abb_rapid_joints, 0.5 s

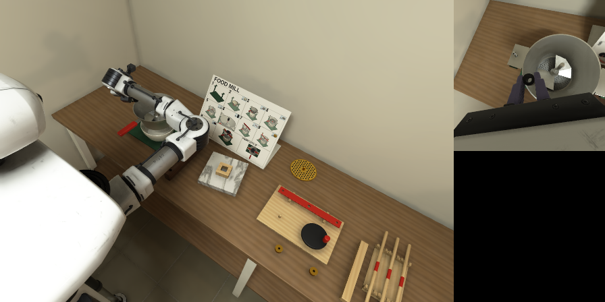R joints 11 94 -85 105 62 -78 -113, 718 395 1028, 51 30 -81, 51 -86 0, 21. Torso joints 676. Base. Camera 159 -396 1786, 56 31 -77, 56 -82 8
MoveAbsJ [10.8,93.5,-85.2,105.3,61.7,-78.2,-113.3], vmax, fine, tool0;
g_MoveTo 20.8;
Set_torso [676.3];
Set_base [0.0,0.0,0.0];

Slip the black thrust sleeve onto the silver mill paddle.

MoveAbsJ [20.9,93.8,-83.6,108.4,64.5,-76.0,-119.1], vmax, fine, tool0;
g_MoveTo 0.0;
